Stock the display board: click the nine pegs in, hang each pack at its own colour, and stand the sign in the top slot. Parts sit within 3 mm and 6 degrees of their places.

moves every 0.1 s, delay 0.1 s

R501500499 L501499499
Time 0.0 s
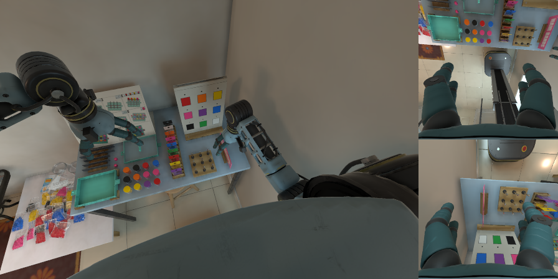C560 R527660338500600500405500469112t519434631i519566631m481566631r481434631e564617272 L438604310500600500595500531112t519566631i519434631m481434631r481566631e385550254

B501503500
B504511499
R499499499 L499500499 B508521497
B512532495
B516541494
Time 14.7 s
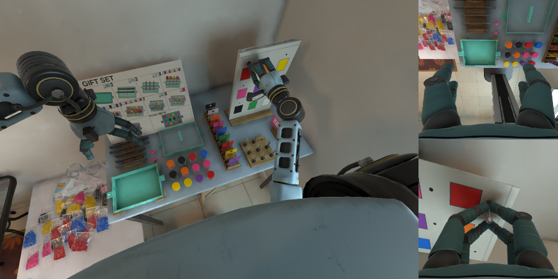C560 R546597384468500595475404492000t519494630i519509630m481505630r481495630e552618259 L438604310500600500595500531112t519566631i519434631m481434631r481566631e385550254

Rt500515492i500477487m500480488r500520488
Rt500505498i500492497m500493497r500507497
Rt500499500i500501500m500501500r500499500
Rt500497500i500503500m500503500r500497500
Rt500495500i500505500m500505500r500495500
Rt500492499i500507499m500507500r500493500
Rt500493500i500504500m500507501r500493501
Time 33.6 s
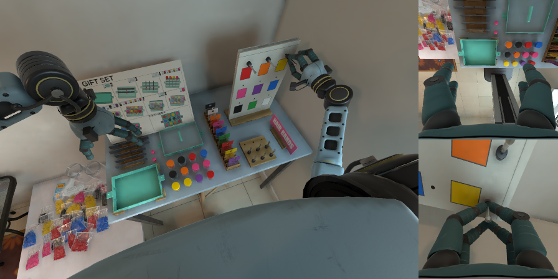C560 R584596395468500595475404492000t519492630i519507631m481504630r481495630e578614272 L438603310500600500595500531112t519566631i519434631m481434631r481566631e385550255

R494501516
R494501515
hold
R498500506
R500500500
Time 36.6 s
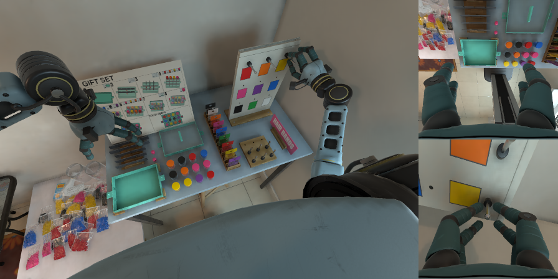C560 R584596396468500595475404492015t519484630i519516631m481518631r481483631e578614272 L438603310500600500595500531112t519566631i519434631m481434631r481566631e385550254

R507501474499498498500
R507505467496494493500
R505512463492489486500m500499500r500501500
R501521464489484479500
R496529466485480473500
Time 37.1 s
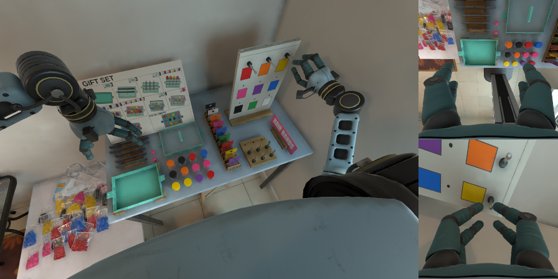C560 R586599385463507593468405495015t519485630i519516631m481517631r481483631e582614264 L438603310500600500595500531112t519566631i519434631m481434631r481566631e385550255

R492535468482479470500
R489540469480479467500
R487543468479482467500
R485547468477484466500
R484549467474488467500
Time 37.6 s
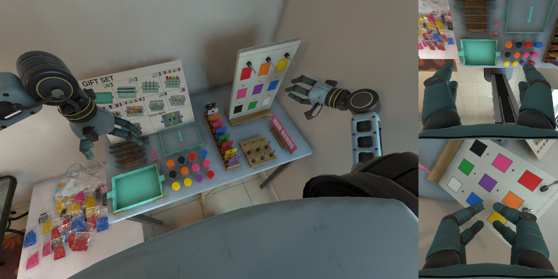C560 R582615371451549572431428503015t519485630i519516631m481516631r481484631e597605257 L438603310500600500595500531112t519566631i519434631m481434631r481566631e385550255

R483552467472491468500
R484554467470494470500e518483523
R485556468468497472500e511487534
R488554471467499475500e502492542
R491551475469501479500
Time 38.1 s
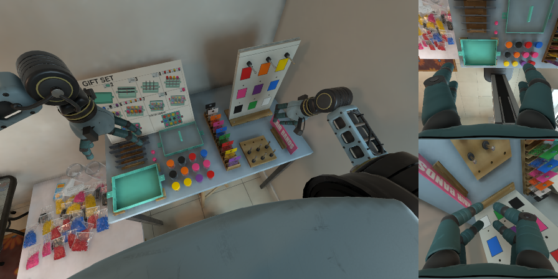C560 R575640356477591536405471514015t519485630i519516631m481516631r481484631e607597263 L438603310500600500595500531112t519566631i519434631m481434631r481566631e385550255

R494541482474501484500
R495529488482500489500
R497515493489500494500
R498506496
hold
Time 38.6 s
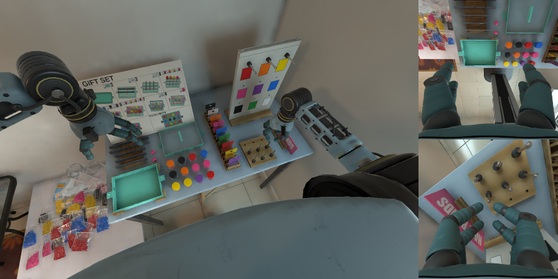C560 R573657348499600502402499520015t519485630i519516631m481516631r481484631e604597277 L438604310500600500595500531112t519566631i519434631m481434631r481566631e385550254

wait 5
R499499499
hold
hold
hold
R500503500
R500507500
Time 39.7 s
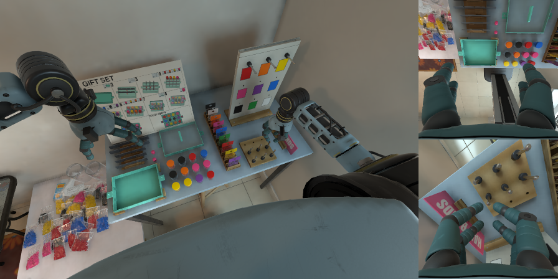C560 R573658348500600500402500520015t519485630i519516631m481516631r481484631e603598278 L438604310500600500595500531112t519566631i519434631m481434631r481566631e385550255

R499514500
R499520500
R499525500
R500526500
R500521499
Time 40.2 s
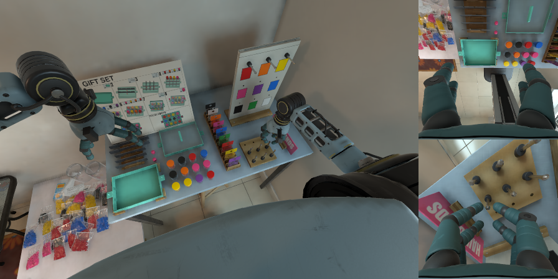C560 R572665349500600499402500520015t519485630i519516631m481516631r481484631e601599278 L438604310500600500595500531112t519566631i519434631m481434631r481566631e385550255

R500515499t500504500i500495500m500496500r500504500
R500509499
R500505499m500496500r500505500
Rt500504500i500495500m500496500r500505500
Ri500495500m500496500r500505500
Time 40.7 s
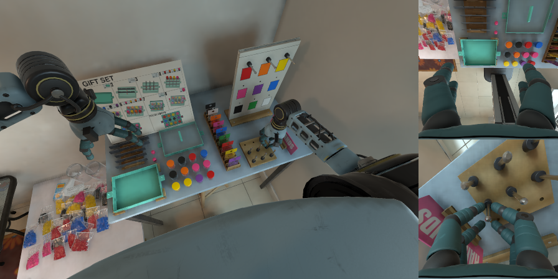C560 R573671349500600499402500520007t519488630i519512631m481512631r481488631e599601278 L438604310500600500595500531112t519566631i519434631m481434631r481566631e385550255

Rt500504500i500495500m500496500r500505500
Rt500499500i500499500m500496500r500505500
Rm500496500r500504500
R500499499t500504499i500493497m500495498r500505498
R500496499t500513495i500481491m500484492r500516491
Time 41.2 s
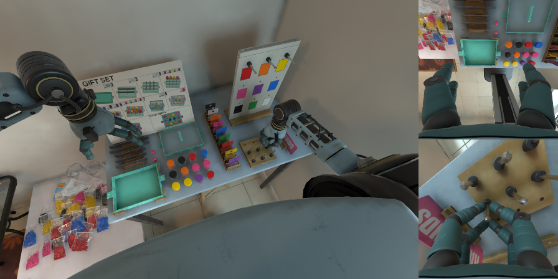C560 R573672349500600500402500520004t519489631i519509632m481508631r481494631e599601278 L438604310500600500595500531112t519566631i519434631m481434631r481566631e385550255

R500490499t500519490i500472483m500474483r500526483
R500479499501500501500t500520489i500469480m500472481r500528481
R499468500502499503500
R497460502506499510500
R494457505510498517500
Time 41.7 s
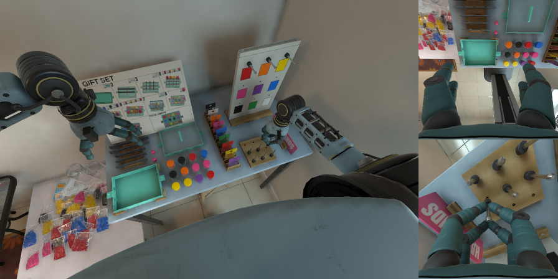C560 R572664349498600501402498519000t519492630i519507631m481505630r481496630e601599278 L438604310500600500595500531112t519566631i519434631m481434631r481566631e385550254

R490459510515499525500e510499475
R487462514518499531500e501507471
R485466518520502535500
R485468520521506536500
R484470520521511535500
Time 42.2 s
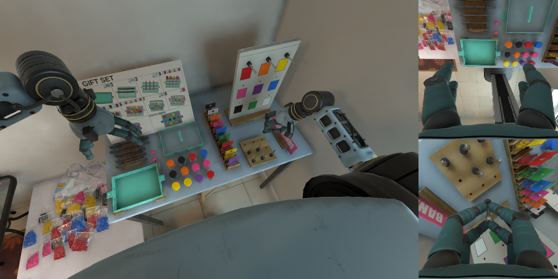C560 R566646355458588525412454513000t519492630i519507631m481505630r481496630e604599268 L438603310500600500595500531112t519566631i519434631m481434631r481566631e385550255

R484472520521515533500
R483473519522520531500
R483474518522523529500
R482476517522526526500
R482477516523528523500
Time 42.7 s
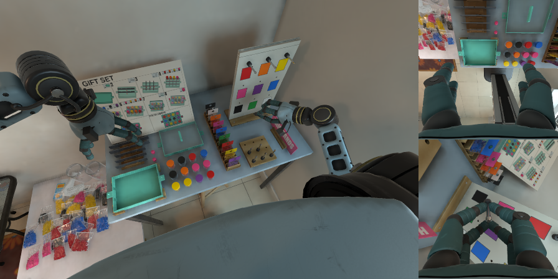C560 R558634365437548561446416510000t519492630i519507631m481505630r481496630e591609256 L438603310500600500595500531112t519566631i519434631m481434631r481566631e385550255

R481479516523529520500
R481481516523529518500
R482485518520525514500
R484488519516520510500
R488493517509513506500
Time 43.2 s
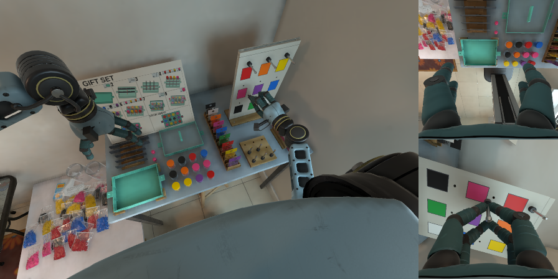C560 R551624374460507592472404496000t519492630i519507631m481505630r481496630e566617247 L438603310500600500595500531112t519566631i519434631m481434631r481566631e385550255

R492496512505507503500
R497498506
R499499502
hold
hold
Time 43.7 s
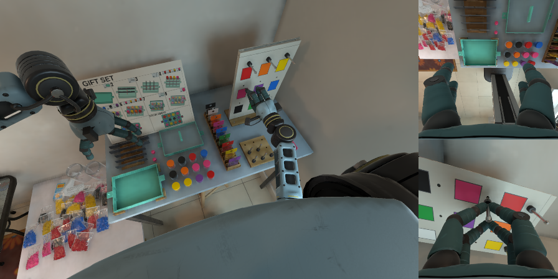C560 R549623378469500595475403492000t519492630i519507631m481505630r481496630e556618250 L438603310500600500595500531112t519566631i519434631m481434631r481566631e385550255

hold
hold
hold
R501500499
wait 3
R500499501
R499499503
R498499505
R497499507
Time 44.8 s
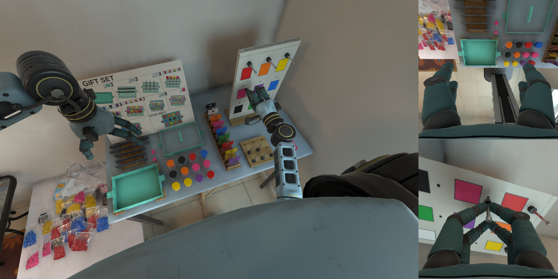C560 R549623379468500595475403492000t519492630i519507631m481505630r481496630e557618251 L438603310500600500595500531112t519566631i519434631m481434631r481566631e385550255

R496499509
R496499510
R496500511
R496499512
R495500514
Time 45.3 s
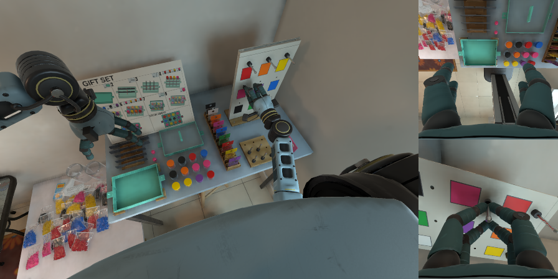C560 R547623383468500595475403491000t519492630i519507631m481505630r481496630e556618255 L438603310500600500595500531112t519566631i519434631m481434631r481566631e385550255

R494501516
R495501515
hold
R498501507
R500500501
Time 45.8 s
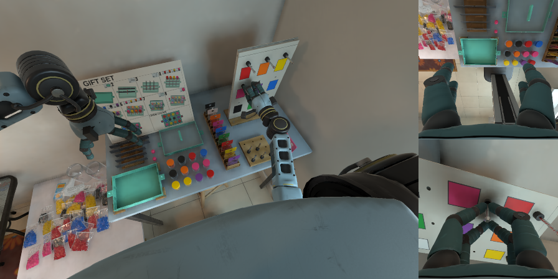C560 R546623387467500595475403491000t519492630i519507630m481505630r481496630e556618260 L438603311500600500595500531112t519566631i519434631m481434631r481566631e385550257

R501500498
R502500495
hold
hold
R501499496
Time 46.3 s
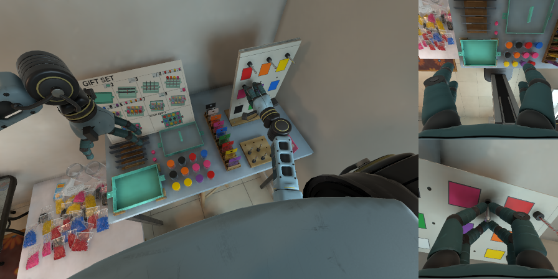C560 R547623384468500595475403492000t519492630i519507631m481505630r481496630e557618256 L438604310500600500595500531112t519566631i519434631m481434631r481566631e385550255

hold
hold
R501499498
hold
R501499498
hold
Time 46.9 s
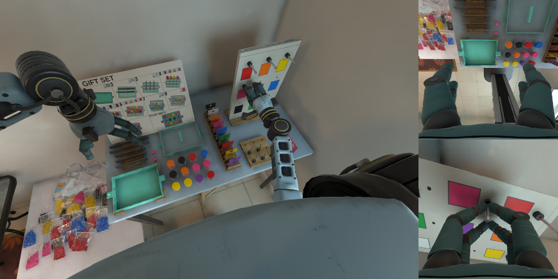C560 R547623384469500595475403492000t519491630i519507631m481505630r481496630e556618255 L438603310500600500595500531112t519566631i519434631m481434631r481566631e385550254

Rt500517491i500474484m500477485r500523485
R502499497t500507497i500488495m500490495r500510495
R502500496t500499500i500501500m500501500r500499500
R502500495t500497500i500503500m500504500r500496500
Rt500496500i500504500m500506500r500494500
Rt500493500i500507499m500508500r500491500
Rt500496501
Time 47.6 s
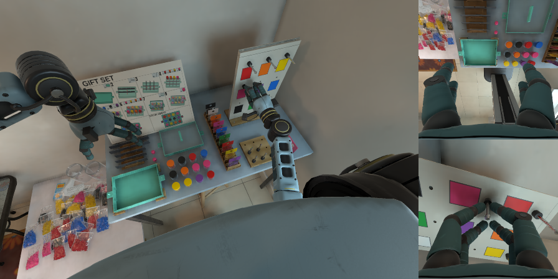C560 R547623383469500595475403492007t519487630i519511631m481511630r481491630e556618255 L438603310500600500595500531112t519566631i519434631m481434631r481566631e385550255

Ri500504500r500494501
hold
R502499497m500501501r500499501
R503499493
R506499485499499499500
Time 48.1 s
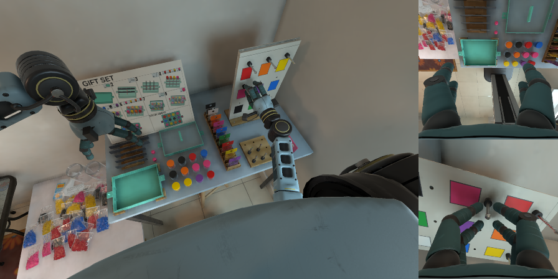C560 R547623383468500595475403492015t519484631i519516631m481516631r481484631e557618255 L438603310500600500595500531112t519566631i519434631m481434631r481566631e385550255

R508500477498498498500
R511502470494495495500
R513504468490490490500
R513508470484485485500e539493486
R513513473479481480500e544492497
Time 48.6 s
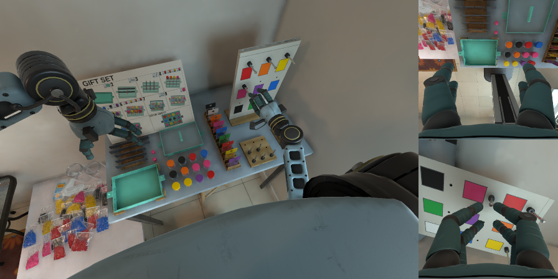C560 R551624372462511592468405498016t519484631i519516631m481516631r481484632e563617246 L438603310500600500595500531112t519566631i519434631m481434631r481566631e385550255

R512518476476480476500
R512521477475480473500
R512523477474481472500
R511525477474482472500
R511527476474484471500
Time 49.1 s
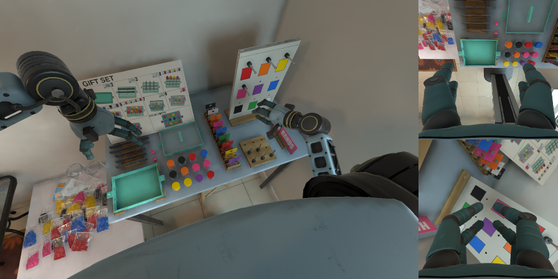C560 R555634361451557566434426515016t519484631i519516631m481516631r481484632e582613248 L438604310500600500595500531112t519566631i519434631m481434631r481566631e385550255

R510528476473486470500e530487533
R510530476472488470500e523488537
R510531476472490470500e516490541
R509532478472492471500
R509532480474494473500
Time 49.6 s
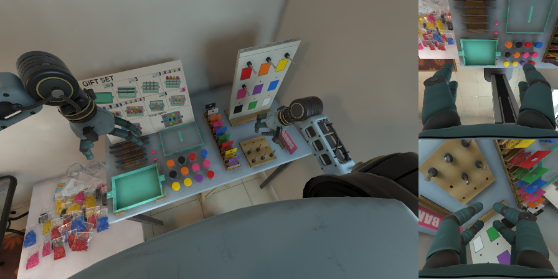C560 R559648350475593526407469521016t519484631i519516631m481516631r481484632e595607261 L438604310500600500595500531112t519566631i519434631m481434631r481566631e385550255

R507526485479496479500
R504519490485497485500
R502510494491498492500
hold
hold
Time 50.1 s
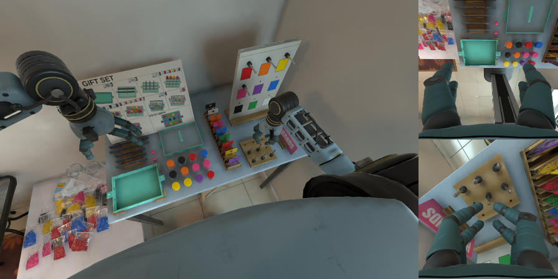C560 R562658344500600500402500520015t519484631i519516631m481516631r481484632e595605274 L438603310500600500595500531112t519566631i519434631m481434631r481566631e385550254

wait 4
R499499500
hold
hold
hold
R499503500
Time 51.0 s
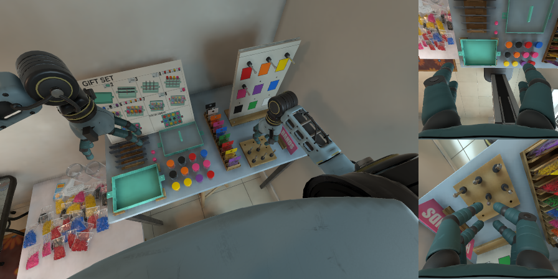C560 R562658344500600500402500520015t519484631i519516631m481516631r481484632e595605275 L438603310500600500595500531112t519566631i519434631m481434631r481566631e385550255

R499507500
R499514500
R500520500
R500525500
R500526500
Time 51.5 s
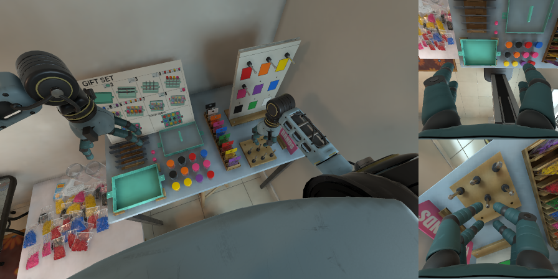C560 R562662345500600500402500520015t519484631i519516631m481516631r481484632e594606275 L438603310500600500595500531112t519566631i519434631m481434631r481566631e385550255

R500522499
R500516499t500506500i500495500m500494500r500506500
R500509499
R500505499t500506500i500495500m500494500r500507500
Rt500506500i500495500m500494500r500507500
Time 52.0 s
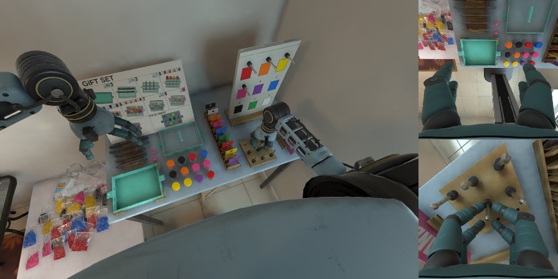C560 R562671345500600500402500520008t519488631i519513631m481513631r481488632e592607275 L438603310500600500595500531112t519566631i519434631m481434631r481566631e385550255

Rt500506500i500495500m500494500r500506500
Rt500500499i500495500m500495500
Rt500506497i500492497m500493497r500507497
Rt500514493i500481490m500482490r500519489
R500500499t500521489i500472482m500473482r500528481
R500497499t500522487i500471480m500472480r500529479
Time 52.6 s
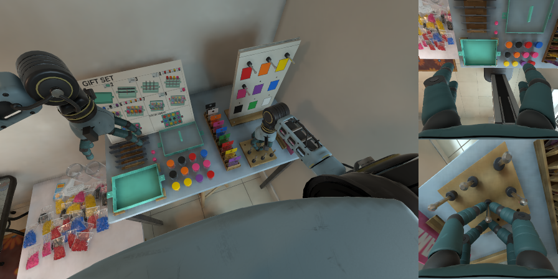C560 R562671345500600500402500520001t519492631i519509631m481506631r481495631e592607275 L438603310500600500595500531112t519566631i519434631m481434631r481566631e385550255

R500492499t500521488i500471481r500529480
R500481500
R500470500502501501500m500472481
R502461503506501506500
R503457507511502511500e512496484
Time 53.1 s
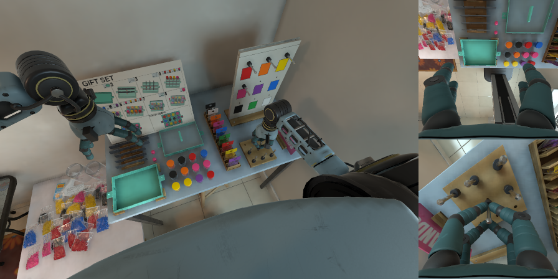C560 R562666345499600500402499520000t519493631i519508631m481505630r481495631e593606275 L438603310500600500595500531112t519566631i519434631m481434631r481566631e385550254

R505457515518503517500e511498476
R506459520523505522500e506501469
R508462525525507526500
R508465527526508528500
R509468528527510528500
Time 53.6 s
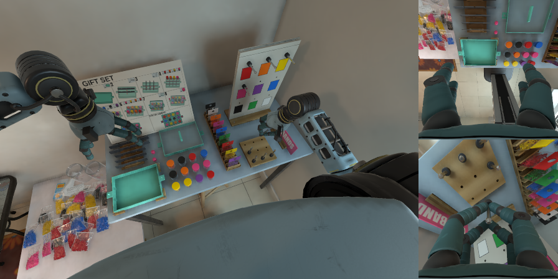C560 R563648353475593527407469521000t519493631i519508631m481505630r481495631e597606264 L438603310500600500595500531112t519566631i519434631m481434631r481566631e385550255

R509470528527513528500
R509472528526515528500
R509473527525516527500
R508475527525518526500
R507477527525520526500e456517494
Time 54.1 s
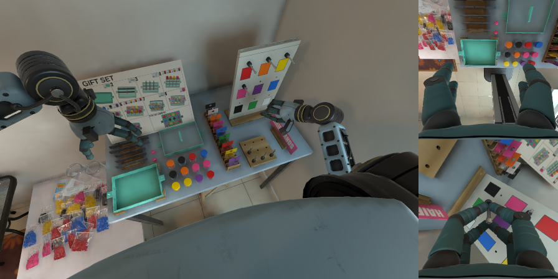C560 R565636365452563561430431516000t519493631i519508631m481505630r481495631e589611255 L438603310500600500595500531112t519566631i519434631m481434631r481566631e385550255

R505480527525521525500e450517499
R503482526524521524500e448515505
R500486525521519520500
R498490523517515516500
R497494518511511511500
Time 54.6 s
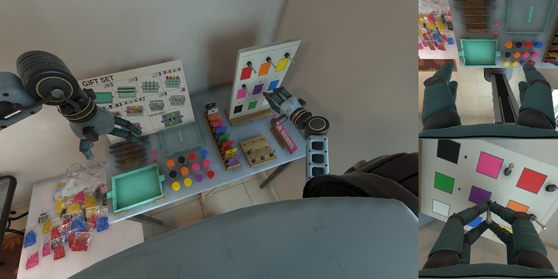C560 R568624379460514591466406499000t519493631i519508631m481505630r481495631e569617255 L438603310500600500595500531112t519566631i519434631m481434631r481566631e385550255

R497497512506506506500
R498498506503503503500t500515493i500477487m500479488r500522487
Rt500509497i500486493m500487494r500514493
Rt500509496m500487493
hold
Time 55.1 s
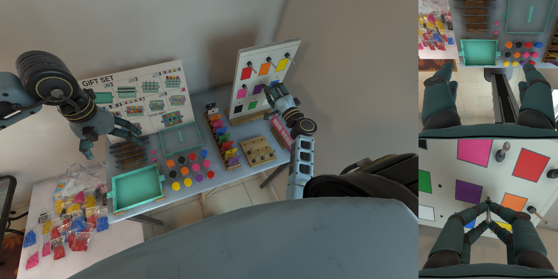C560 R567623384468500595475403492000t519493631i519508631m481505631r481495631e561618259 L438603310500600500595500531112t519566631i519434631m481434631r481566631e385550255

hold
R499500501
R499500503
R498500506
R497500508
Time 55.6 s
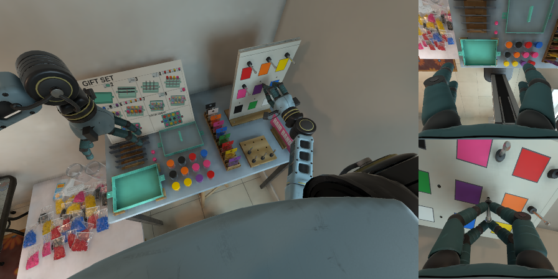C560 R567623385468500595475403492000t519493631i519509631m481506631r481495631e561618260 L438603310500600500595500531112t519566631i519434631m481434631r481566631e385550255

R496500509
R496499509
R495500510
R495500512
R494500517t499511495i500481490m500483491r500517490
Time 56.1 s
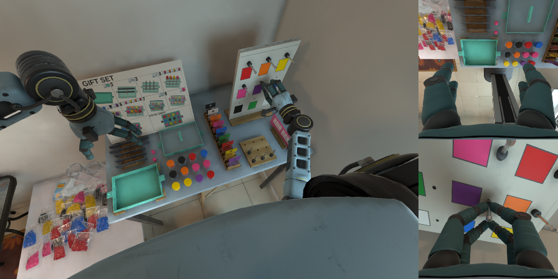C560 R565623389468500595476403492000t519493631i519509631m481506631r481495631e561618263 L438603310500600500595500531112t519566631i519434631m481434631r481566631e385550255

R493501521t499514493i500479489m500481488r500520488
R493501522t499516493i500477488m500478487r500523486
R493501521t500517492i500474486m500475485r500525484
R495500516t500519490i500471483m500473482r500528481
R498500510t500520490i500470482m500472481r500529480
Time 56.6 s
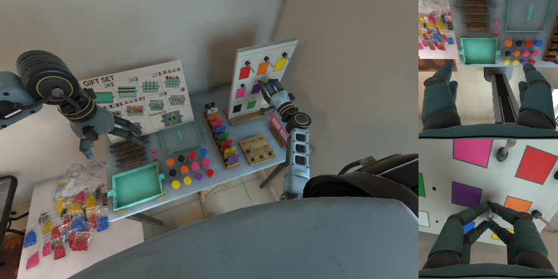C560 R564623392467500594475403492000t519494629i519509630m481506630r481495631e561618269 L437603312500600501595500531112t519566631i519434631m481434631r481566631e384550258

R500499507
R501499505t499520490
hold
hold
hold
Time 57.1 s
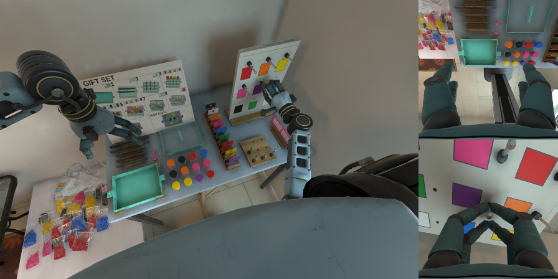C560 R565623389467501594475403492000t519494630i519509630m481505630r481496631e562618265 L438603311500600500595500531112t519566631i519434631m481434631r481566631e385550256

R500499504
R501499501
R502499496
R504498491
R504498488
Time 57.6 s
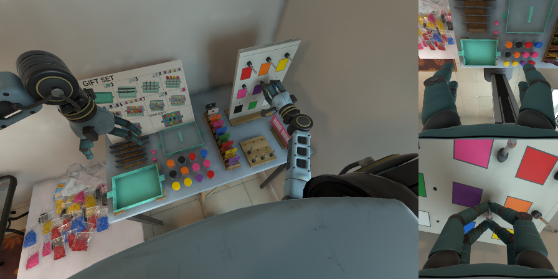C560 R565623389467501595475403492000t519494630i519509630m481505630r481496631e561618263 L438603311500600500595500531112t519566631i519434631m481434631r481566631e385550255

R504499488t500514493i500477488m500479488r500522487
Rt500509496i500485494m500487493r500513493
hold
hold
R500499499
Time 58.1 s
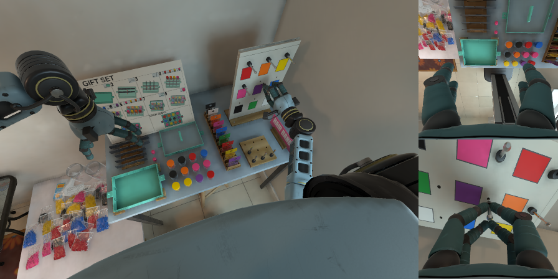C560 R567623385468500595475403492000t519494630i519510631m481506631r481495631e561618260 L438603310500600500595500531112t519566631i519434631m481434631r481566631e385550255

hold
hold
hold
hold
R500500500500499500500
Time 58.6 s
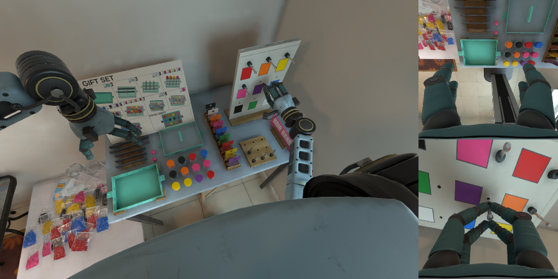C560 R567623385468500595475403492000t519494630i519510631m481506631r481495631e561618260 L438603310500600500595500531112t519566631i519434631m481434631r481566631e385550255

R500500502500497500500
R499500504500494500500
R499500505499492500500
R499500504499492500500
R499500503500494500500
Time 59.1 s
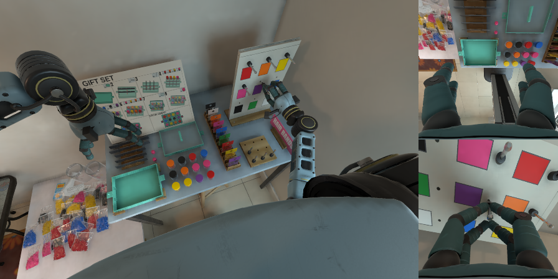C560 R566623386462501592476403491000t519494630i519510631m481506631r481495631e564618262 L438603310500600500595500531112t519566631i519434631m481434631r481566631e385550255

R499499501500496500500
R500499500
hold
hold
hold
R499499500t500509496i499484492
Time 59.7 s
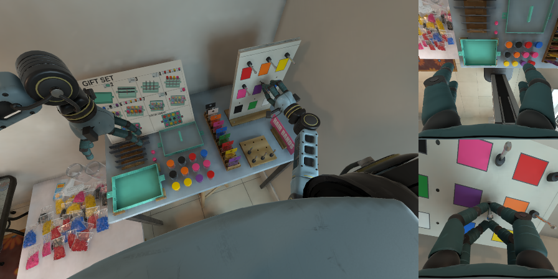C560 R566623387457501590477403490000t519494630i519510631m481506631r481495631e566618264 L438603310500600500595500531112t519566631i519434631m481434631r481566631e385550255

hold
R498500502
R498500503
R498499504
R498499504
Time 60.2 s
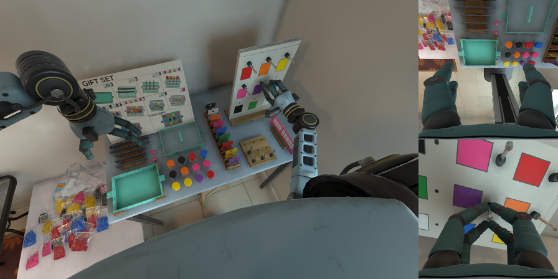C560 R565623388457501590477403490000t519494630i519509631m481506631r481495631e566617265 L438603310500600500595500531112t519566631i519434631m481434631r481566631e385550255

R499499503
R499499502
Rt500510496i499483492m500485493r500515492
Rt500512494i499480489m500482490r500518489
Rt500514493i499477487m500479488r500521487
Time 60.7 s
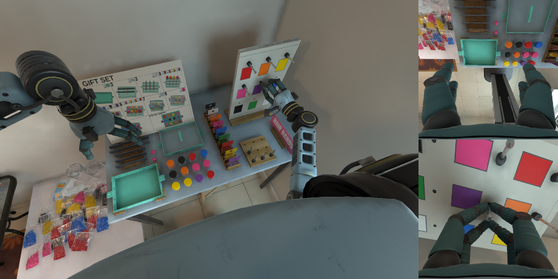C560 R565623389457501590476403490000t519494631i519509631m481506631r481495631e566617267 L438603310500600500595500531112t519566631i519434631m481434631r481566631e385550255

Rt500516492i499474485m500476486r500524485
Rt500518490i499472483m500474483r500526483
Rt500520489i499469480m500471481r500528480
R499500502i499469480
R498500505i499470480m500472481
